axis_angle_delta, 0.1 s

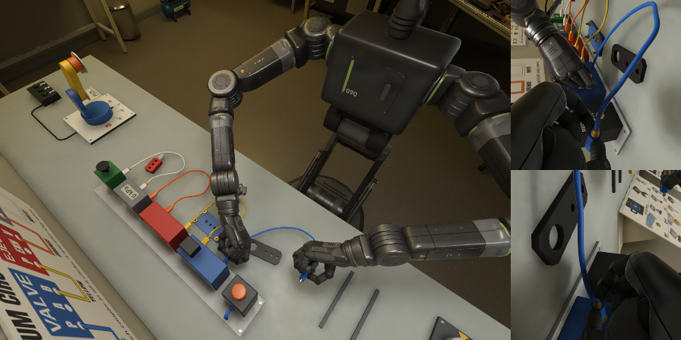R 652 -54 44, 74 3 -67, -4 100 0, 2, tips 18 36 106, 19 60 108, 6 45 62, -10 43 55, -22 42 51. L 570 139 104, 71 0 -71, 0 100 0, 2, tips 18 -35 106, 18 -60 108, 7 -45 63, -10 -43 56, -22 -42 51. Base. Camera 758 146 796, -44 -37 -82, -63 77 -1

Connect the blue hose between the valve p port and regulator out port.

right position: 0.5 -0.2 0.1; rotation: 0.05 -0.40 -0.92 1.1; gripper: 0.0; thumb: 0.2 2.2 -1.4; index: 0.3 -2.2 -1.5; middle: 0.0 0.0 0.1; ring: 0.0 0.0 0.0; little: 0.0 0.0 0.0
left position: 0.0 0.0 0.0; gripper: 0.0; thumb: 0.1 -1.2 -0.7; index: 0.2 1.0 -0.5; middle: 0.0 0.0 0.0; ring: -0.1 -0.1 0.0; little: 0.1 0.0 0.0
base: 0.0 0.0 0.0
